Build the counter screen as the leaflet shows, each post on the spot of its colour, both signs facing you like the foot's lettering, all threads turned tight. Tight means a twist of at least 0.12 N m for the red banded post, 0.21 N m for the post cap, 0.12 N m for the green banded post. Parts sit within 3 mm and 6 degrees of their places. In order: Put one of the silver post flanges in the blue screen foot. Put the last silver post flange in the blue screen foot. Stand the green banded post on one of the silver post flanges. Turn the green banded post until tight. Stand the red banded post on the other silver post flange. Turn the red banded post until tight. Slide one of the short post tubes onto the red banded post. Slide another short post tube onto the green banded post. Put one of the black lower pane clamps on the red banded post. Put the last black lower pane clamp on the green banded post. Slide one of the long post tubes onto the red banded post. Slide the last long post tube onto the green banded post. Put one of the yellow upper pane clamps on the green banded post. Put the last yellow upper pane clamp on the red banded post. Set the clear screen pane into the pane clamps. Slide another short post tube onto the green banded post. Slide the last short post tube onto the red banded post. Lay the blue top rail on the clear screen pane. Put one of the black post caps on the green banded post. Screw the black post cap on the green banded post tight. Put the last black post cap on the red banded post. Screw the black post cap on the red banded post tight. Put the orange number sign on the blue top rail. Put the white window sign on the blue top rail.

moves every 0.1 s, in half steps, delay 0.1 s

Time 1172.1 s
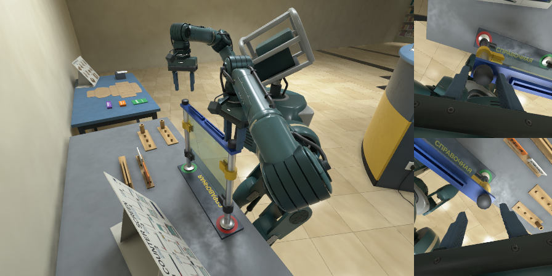C531 R477570467500600500402500519056e517530529 L519583383500600500440500580046e534554314

L498500501498390501500
L498500501498390501500e522484501
L500500500500392500500
L500498500500392500500e528482503
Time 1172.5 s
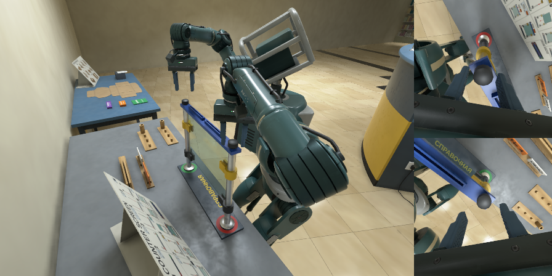C531 R477570467500600500402500519056e517530529 L518583383500600500401500512046e539551315

L499500498500390500500
L497500499498390501500
L497500499498390501500e510494502
L499500498500390500500e500502500
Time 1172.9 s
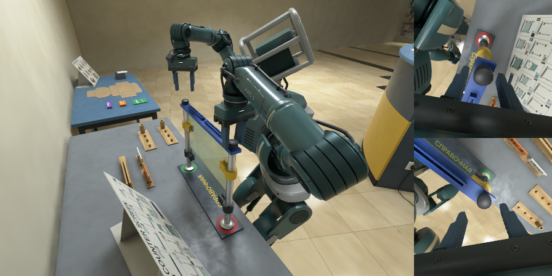C531 R477570467500600500402500519056e517530529 L518583383500600500423500437046e544548315

L499500498500392500500
L499500498499392498500e499500498
L502500499499392498500e497502499
L502500499498390501500e499502498
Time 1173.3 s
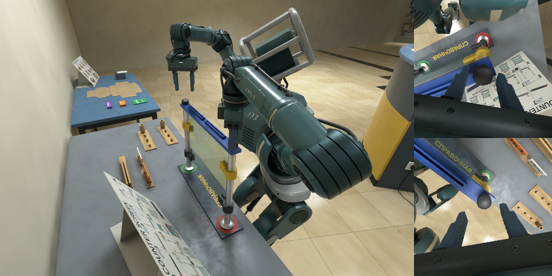C531 R477570467500600500402500519056e517530529 L518583383500600500492500400046e544548315

L501500497498390501500e500504500
L501500497500390500500
L500500500500390500500e499502498
L500500500500414500500
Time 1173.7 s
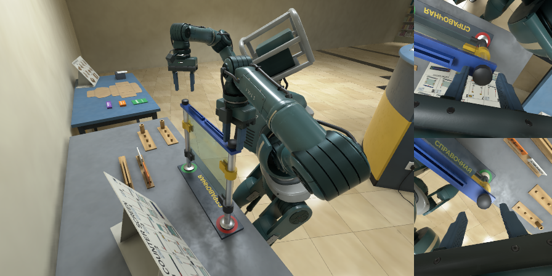C531 R477570467500600500402500519056e517530529 L518583382500600500567500425046e545548315

L500500500500458500500
hold
hold
hold
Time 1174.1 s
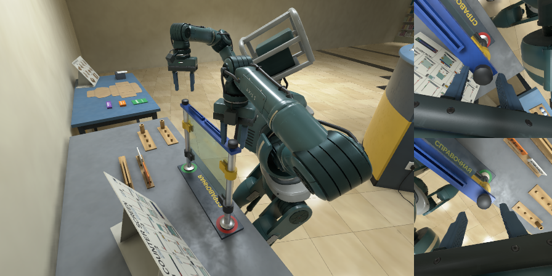C531 R477570467500600500402500519056e517530529 L518583382500600500590501457046e545548315

L500500500500500500496
hold
L500500500500500500496
hold
L500500500500500500496
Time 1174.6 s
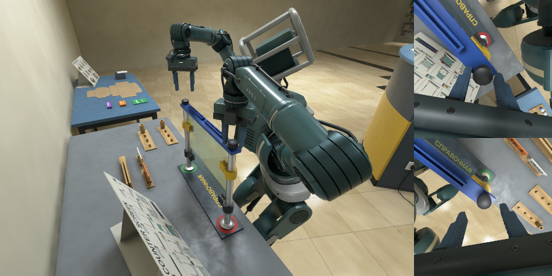C531 R477570467500600500402500519056e517530529 L518583382500600500590501457039e545548315

hold
L500500500500500500496
hold
L502500499500500500496
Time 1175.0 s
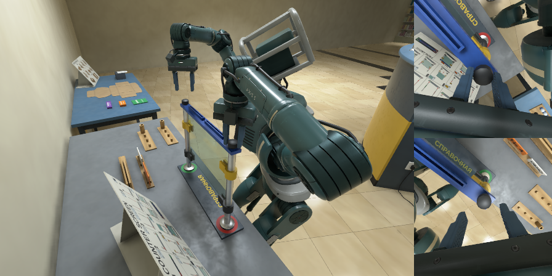C531 R477570467500600500402500519056e517530529 L518583383500600500590501457032e545548315

hold
L502500499500500500496
hold
L500500500500524500500
L500500500500568500500
L500500500500598500500
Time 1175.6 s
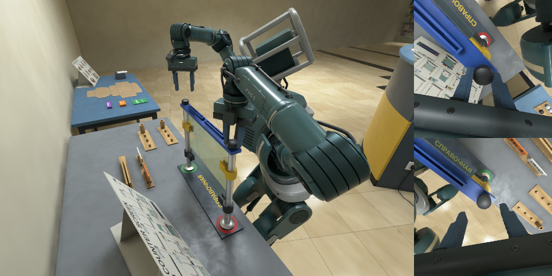C531 R477570467500600500402500519056e517530529 L518583383500600500584501445031e544548315

L500500500500608500500
L500500500500610500500e479512498
L501500502502610499500
L501500502502610499500
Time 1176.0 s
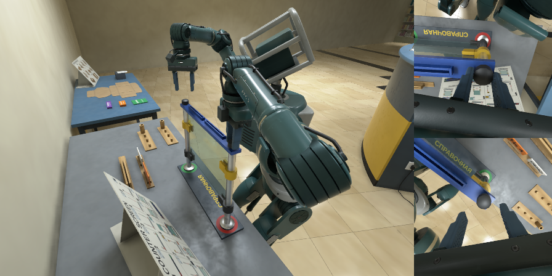C531 R477570467500600500402500519056e517530529 L518583383500600500520500402031e539551314

L501500502502610499500e478516501
L501500502502610499500
L501500502502610499500
L503500501502610499500
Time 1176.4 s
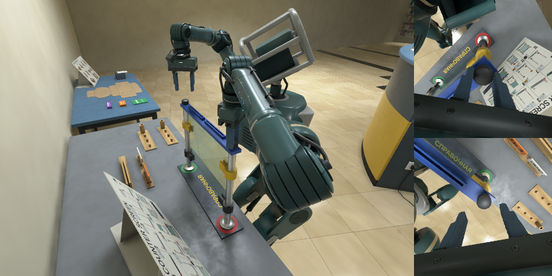C531 R477570467500600500402500519056e517530529 L518583383500600500443500418031e534555315

L503500501502610499500e478516501
L503500501502610499500
L503500501502610499500
L503500501501610497500e474518505
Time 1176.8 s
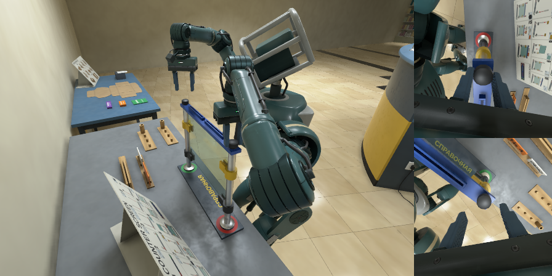C531 R477570467500600500402500519056e517530529 L518583383500600500401500485031e529558315

L503500501501608497500e482512504
L502500499502608499500e491506504
L502500499500610500500e496502502
L502500499500610500500e500500500
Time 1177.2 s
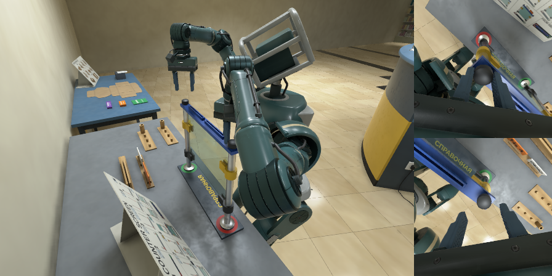C531 R477570467500600500402500519056e517530529 L519583383500600500421500561031e525561316

L502500499502610499500e500502500
L502500499502610499500e502500499
L502500499502610499500e502500499
L502500499502610499500e500502500
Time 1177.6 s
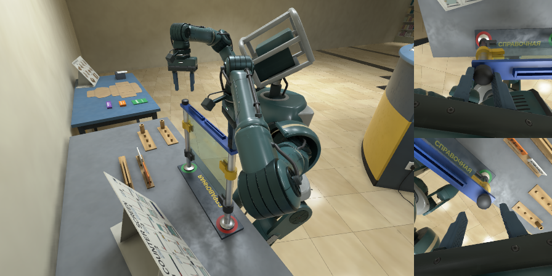C531 R477570467500600500402500519056e517530529 L519583383500600500489500599031e524561316

L502500499502610499500e502502499
L502500499502610499500e502502499
L502500499502610499500e497504499
L500500500502586499500
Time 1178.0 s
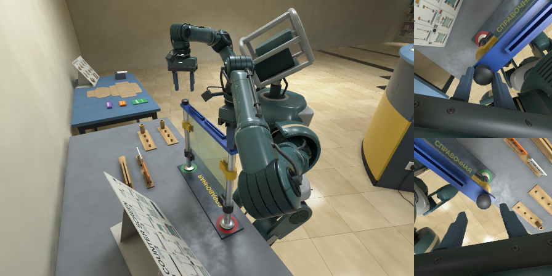C531 R477570467500600500402500519056e517530529 L519583383499600499564501577031e524562316

L502500499502542499500
L502500499502512499515
hold
hold
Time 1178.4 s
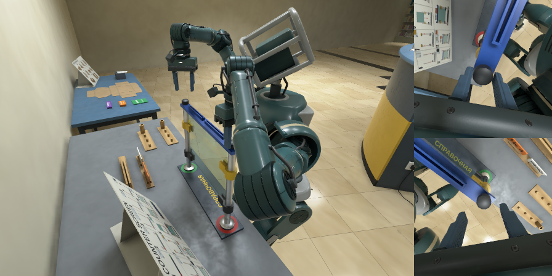C531 R477570467500600500402500519056e517530529 L519583383499600500584501554039e523563316

hold
L498500501499474498500
L501500502499432498500e524482494
L501500502500402500500
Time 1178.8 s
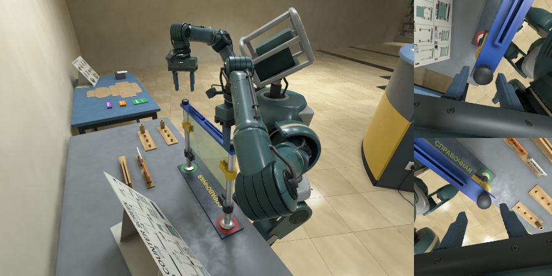C531 R477570467500600500402500519056e517530529 L519583383500600500576500565046e523563316

L501500502498392501500
L501500502498390501500e525480497
L501500502498390501500
L500500500500390500500e529482496
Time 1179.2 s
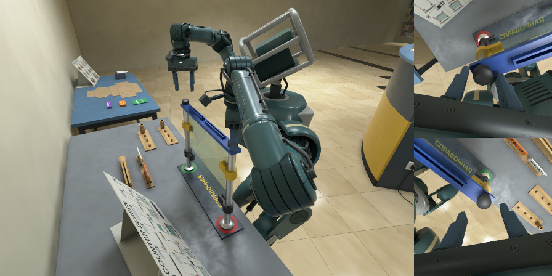C531 R477570467500600500402500519056e517530529 L519583383500600499507501600046e529558315

L498500501500392500500
L498500501498390501500
L499500503498390501500e524480500
L499498503498390501500
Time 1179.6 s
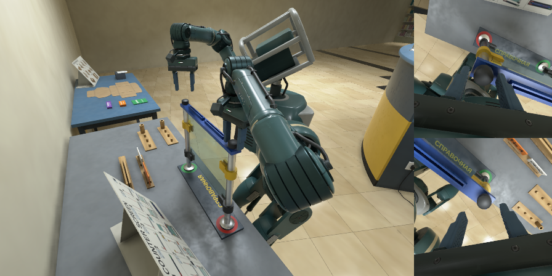C531 R477570467500600500402500519056e517530529 L519583383500600500432500574046e534555314

L500498500498392501500
L497500499500392500500e525484502
L497500499500390500500
L500500500500390500500
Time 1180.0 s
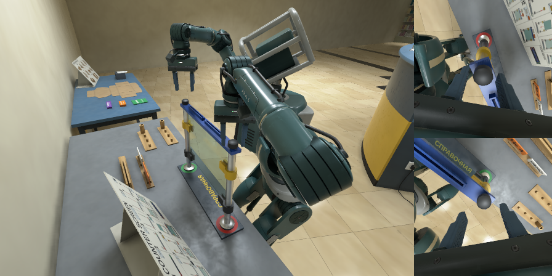C531 R477570467500600500402500519056e517530529 L518583383500600500400500503046e539551315

L500500500498390501500e524484504
L497500499498392501500e516490501
L497500499500392500500
L499500498500390500500e501502497
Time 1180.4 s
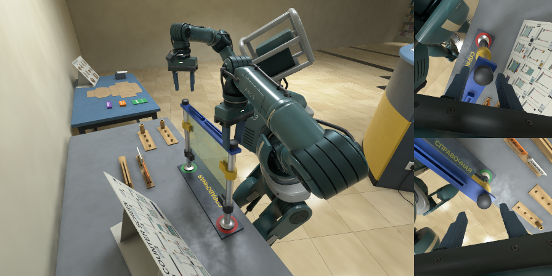C531 R477570467500600500402500519056e517530529 L518583383500600500429500430046e544548315

L501500497498390501500
L499500498497390499500e498500501
L500500500500390500500
L500500500500392500500e502502499
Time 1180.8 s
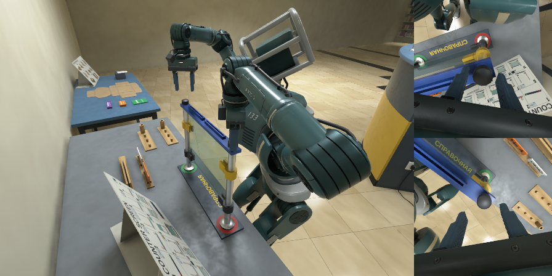C531 R477570467500600500402500519056e517530529 L518583383500600500502500400046e544548315

L501500497500392500500e497506497
L501500497500390500500
L502500499498390501500e500500500
L503500501498414501500
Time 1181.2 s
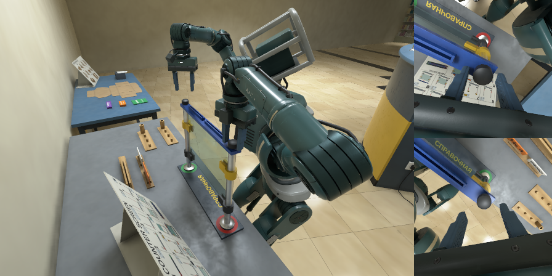C531 R477570467500600500402500519056e517530529 L518583382500600500574500433046e545548315

L500500500500458500500
hold
hold
L500500500500500500500
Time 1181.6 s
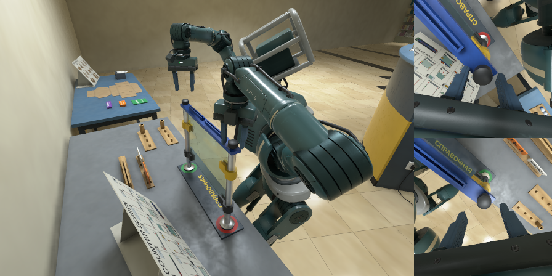C531 R477570467500600500402500519056e517530529 L519583382500600500590500457046e545548315

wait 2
L500500500500500500496
hold
L500500500500500500496
hold
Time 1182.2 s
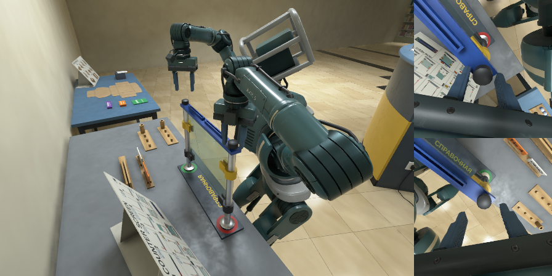C531 R477570467500600500402500519056e517530529 L518583382500600500590500457038e545548315

L500500500500500500496
hold
L500500500500500500496
hold
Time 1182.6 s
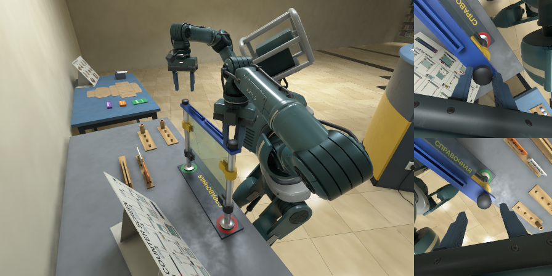C531 R477570467500600500402500519056e517530529 L518583383499600500590501457031e545548315

L502500499500502500496
hold
L502500499500500500496
hold
L500500500500524500500
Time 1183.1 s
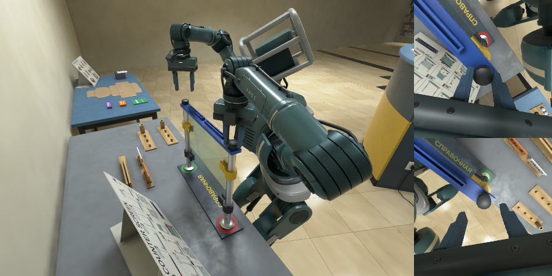C531 R477570467500600500402500519056e517530529 L518583383499600500590501456031e545548315

L500500500500566500500
L500500500500598500500
L500500500502608499500e478514499
L500500500502610499500
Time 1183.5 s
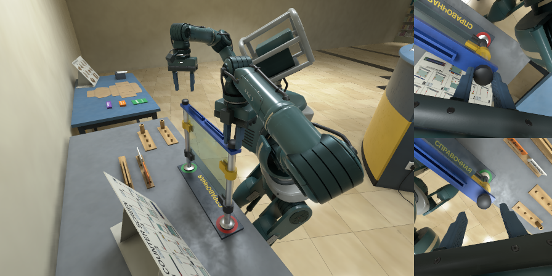C531 R477570467500600500402500519056e517530529 L518583383499600500564500423031e542550314

L501500502500610500500
L501500502500610500500
L501500502502610499500e480514500
L501500502502610499500
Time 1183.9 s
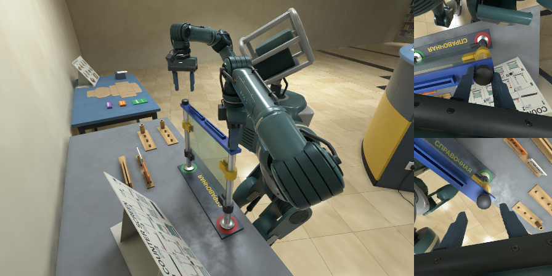C531 R477570467500600500402500519056e517530529 L518583383500600500489500401031e536553314

L501500502502608499500
L503500501502610499500
L503500501502610499500e478516501
L503500501501610497500
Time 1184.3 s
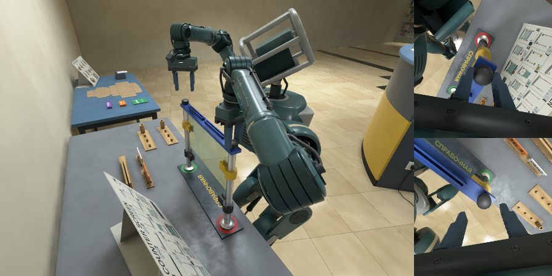C531 R477570467500600500402500519056e517530529 L518583383499600500421499439031e531557315

L503500501501610497500
L503500501501610497500e472520506
L503500501501608497500
L502500499501608497500e488508503
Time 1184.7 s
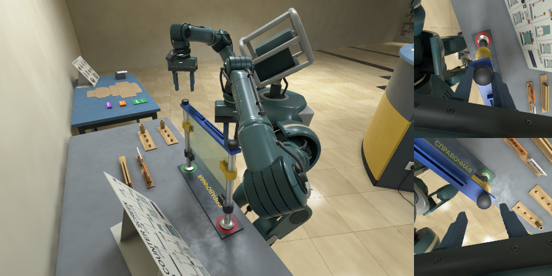C531 R477570467500600500402500519056e517530529 L519584383499600500401499515031e526560316

L502500499501610497500e504498498
L502500499500610500500e502500499
L502500499500610500500e498502501
L502500499500610500500e502498499
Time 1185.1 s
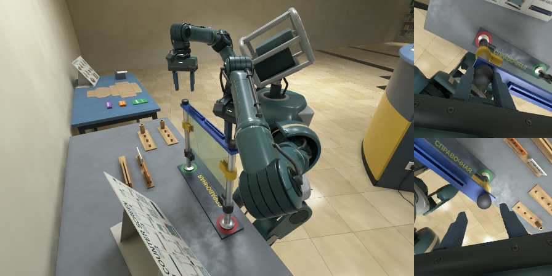C531 R477570467500600500402500519056e517530529 L519584383500600500442500582031e525562316

L502500499502610499500e502500499
L502500499501610497500e500502500
L502500499502612499500e502502499
L502500499502612499500e496506500
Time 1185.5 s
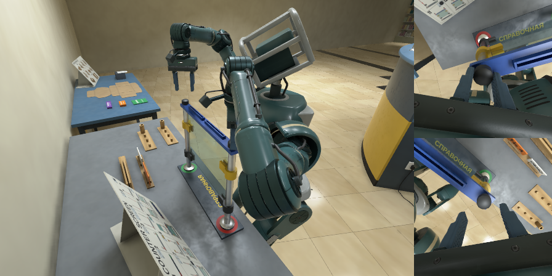C531 R477570467500600500402500519056e517530529 L519584383500600500519500598031e525562316

L499500498502612499500
L500500500500588500500e479514507
L499500503500546500500
L501500502
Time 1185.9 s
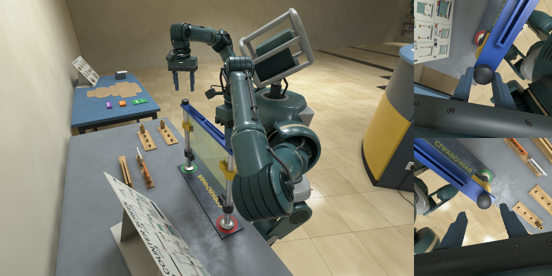C531 R477570467500600500402500519056e517530529 L519584382500600499580500560032e522564316

hold
hold
L501500502502500499515
hold
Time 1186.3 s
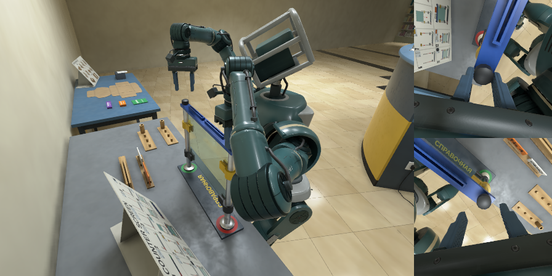C531 R477570467500600500402500519056e517530529 L519584382500600499584501555031e522564317

hold
hold
L500500500500478500500
L500500500498438501500
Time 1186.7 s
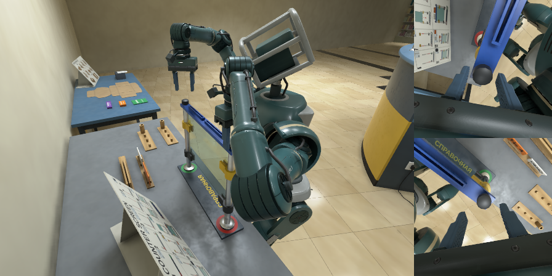C531 R477570467500600500402500519056e517530529 L519584383500600500583500556046e522564316

L500500500498410501500e528478494
L501500502499400503500
L501500502501398502500
L500500500500400500500e526480495
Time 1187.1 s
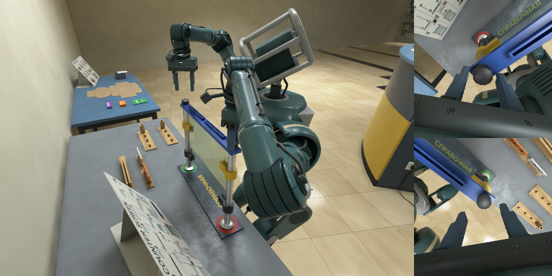C531 R477570467500600500402500519056e517530529 L519584383499600500532501595046e526561315

L500500500500400500500
L501500502498400501500
L499500503498400501500e522480501
L498500501498400501500
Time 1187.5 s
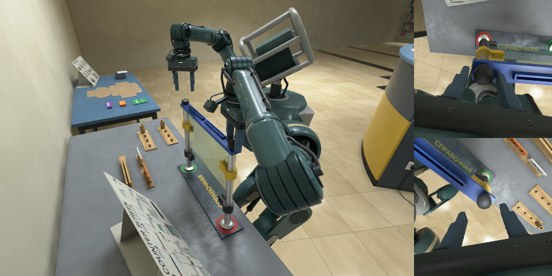C531 R477570467500600500402500519056e517530529 L519584383500600499460500592046e531557315

L498500501499400503500
L498500501499400503500e522482501
L498500501500400500500
L500498500500398500500
